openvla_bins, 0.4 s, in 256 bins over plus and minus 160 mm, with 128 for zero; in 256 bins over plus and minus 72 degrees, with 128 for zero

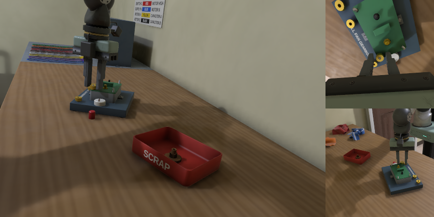R -191 -69 699, -15 94 32, 93 24 -28, 27. Camera 256, 14 -94 -32

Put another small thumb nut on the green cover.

126 106 137 138 62 106 62
